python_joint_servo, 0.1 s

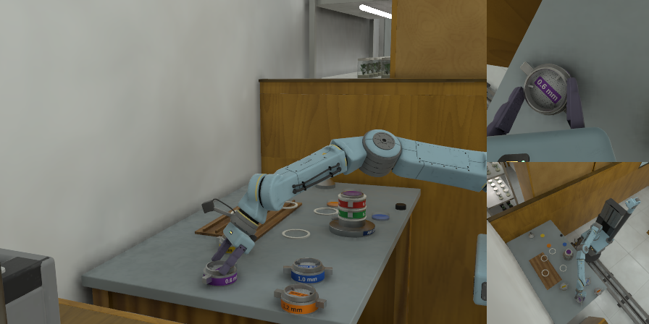R joints -17 74 51 48 124 -43 36, 733 469 41, 49 41 -77, 64 -77 0, 63. Torso joints 426. Base. Camera 182 1540 505, 40 -90 -19, -91 -40 -2
arm.servo_j([-0.304, 1.285, 0.899, 0.846, 2.164, -0.753, 0.623])
arm.gripper.move(0.063)
torso.move(0.426)
base.move(0.000, 0.000, 0.000)

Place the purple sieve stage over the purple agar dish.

arm.servo_j([-0.297, 1.265, 0.904, 0.858, 2.174, -0.765, 0.626])
arm.gripper.move(0.049)
